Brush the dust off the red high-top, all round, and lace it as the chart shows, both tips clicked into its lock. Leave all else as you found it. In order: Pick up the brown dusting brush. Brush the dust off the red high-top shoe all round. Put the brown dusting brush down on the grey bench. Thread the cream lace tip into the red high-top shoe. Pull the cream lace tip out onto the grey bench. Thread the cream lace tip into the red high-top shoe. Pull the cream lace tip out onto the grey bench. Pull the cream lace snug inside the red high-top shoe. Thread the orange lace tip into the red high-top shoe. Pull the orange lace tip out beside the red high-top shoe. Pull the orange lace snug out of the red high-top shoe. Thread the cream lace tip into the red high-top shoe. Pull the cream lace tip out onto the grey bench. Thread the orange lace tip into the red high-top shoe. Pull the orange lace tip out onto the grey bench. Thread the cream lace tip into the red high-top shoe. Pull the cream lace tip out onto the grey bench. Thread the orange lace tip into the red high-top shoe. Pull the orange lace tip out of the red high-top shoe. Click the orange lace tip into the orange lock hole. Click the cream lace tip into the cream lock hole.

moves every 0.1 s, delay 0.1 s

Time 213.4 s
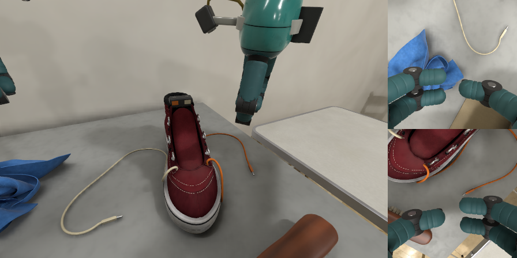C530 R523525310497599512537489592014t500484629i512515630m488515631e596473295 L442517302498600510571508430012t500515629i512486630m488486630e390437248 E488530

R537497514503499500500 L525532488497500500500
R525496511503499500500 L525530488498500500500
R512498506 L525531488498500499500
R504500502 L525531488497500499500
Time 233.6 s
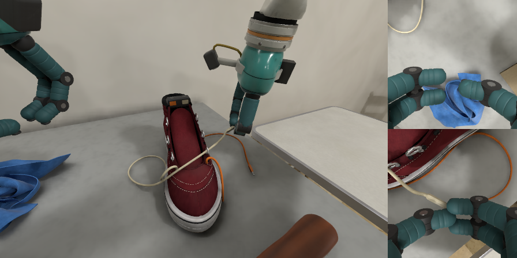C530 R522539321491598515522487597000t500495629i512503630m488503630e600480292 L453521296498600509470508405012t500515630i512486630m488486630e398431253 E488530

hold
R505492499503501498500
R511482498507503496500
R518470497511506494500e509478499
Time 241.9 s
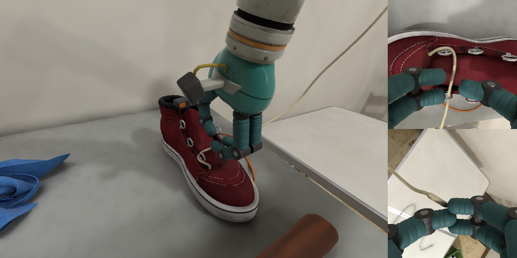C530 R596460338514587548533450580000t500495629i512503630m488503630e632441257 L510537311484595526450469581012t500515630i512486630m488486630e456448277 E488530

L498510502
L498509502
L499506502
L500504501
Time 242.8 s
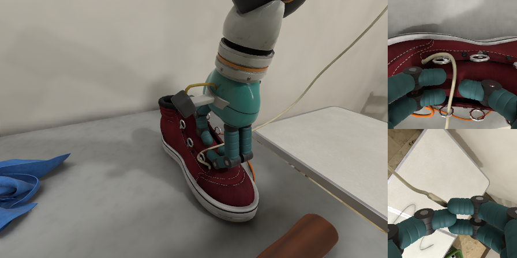C530 R596460338514587548533450580000t500495629i512503630m488503630e632441257 L509543313485596523452472583012t500515630i512486630m488486630e455452277 E488530

Li500505500m500505500
Lt500496500i500505500m500505500
Li500505500m500505500
Lt500496500i500505500m500505500
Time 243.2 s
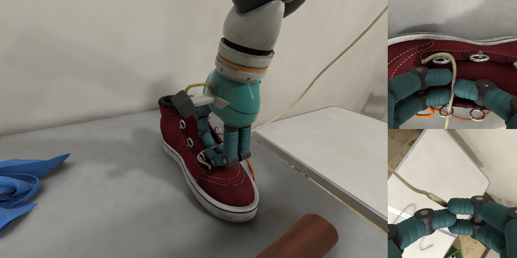C530 R596460338514587548533450580000t500495629i512503630m488503630e632441257 L509543313485596523452472583000t500509630i512492631m488492631e455452277 E488530

Lt500496500i500505500m500505500
Lt500495500i500505500m500505500
Lt500495499
Lt500498498i500502499m500502499
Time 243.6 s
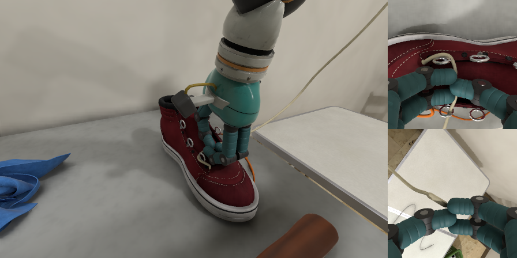C530 R596460338514587548533450580000t500495629i512503630m488503630e632441257 L509543313485596523452472583000t500506631i512496632m488496632e455452277 E488530

Lt500495496i500505497m500505497
Lt500493494i500506496m500507496
Lt500492494i500506496m500507496
hold
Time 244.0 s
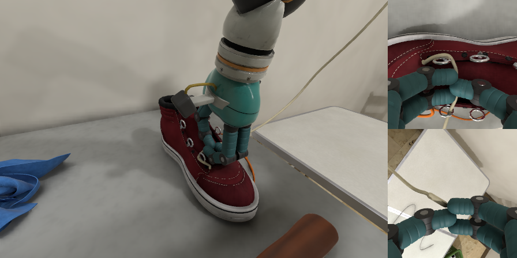C530 R596460338514587548533450580000t500495629i512503630m488503630e632441257 L509543313485596523452472583000t500506631i512497631m488497632e455452277 E488530

hold
hold
R498502499 L500498500
R496504499 L499496500
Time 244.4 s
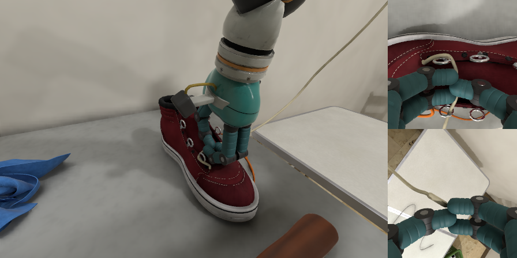C530 R596460338514587548533450580000t500495629i512503630m488503630e632441257 L509543313485596523452472583000t500506631i512497631m488497632e455452277 E488530

R494506498 L499493500
R491509497 L498492499
R490510497 L498490499e498491498
R491510497 L499490499e499491498
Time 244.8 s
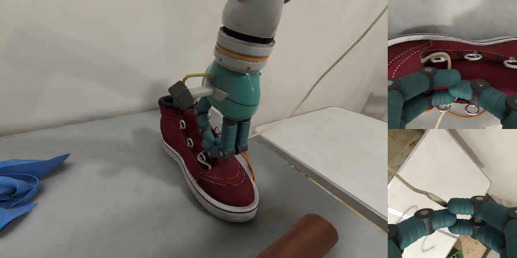C530 R593463336514587548533450580000t500495629i512503630m488503630e632441258 L509540312485596523452472583000t500505630i512499630m488497632e454450277 E488530

R493507498 L502492497e500493499
R495506499 L504495494499500500500e502496500
L506496493
L508496492
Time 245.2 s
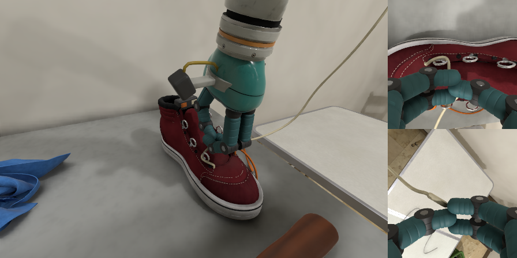C530 R590466336514587548533450580000t500495629i512503630m488503630e632442258 L509536311485596523452473583000t500505630i512499630m488497632e454447277 E488530

L508497490
L508497490
L506498493
L504499495
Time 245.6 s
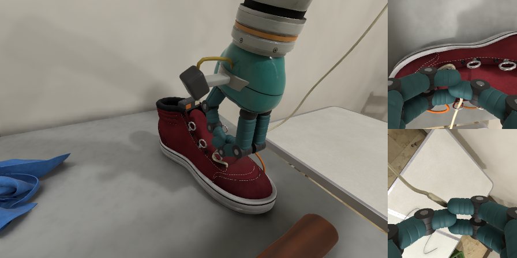C530 R590466336514587548533450580000t500495629i512503630m488503630e632442258 L513535307485596523452473583000t500505630i512499630m488497632e456446276 E488530

L502499497
hold
hold
hold
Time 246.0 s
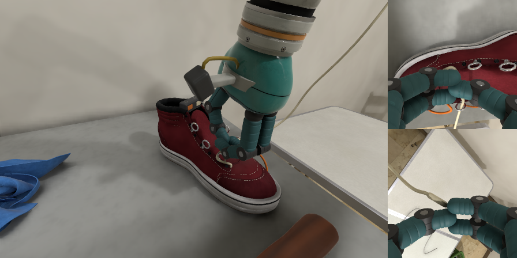C530 R590466336514587548533450580000t500495629i512503630m488503630e632442258 L513535306485596523452473583000t500505630i512499630m488497632e457446276 E488530

Lt500494496
hold
hold
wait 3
R498502499 L499500500500496499500
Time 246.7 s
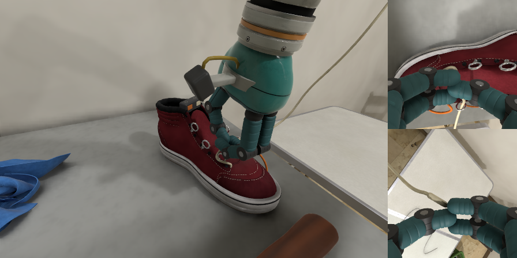C530 R590466336514587548533450580000t500495629i512503630m488503630e632442258 L513535306485596523452473584000t500504629i512499630m488498631e457446276 E488530

R496504499 L497501500499493499500
R494506499 L494502500497489498500
R493507498 L492502500496485498500
R494507498 L492501499497486498500
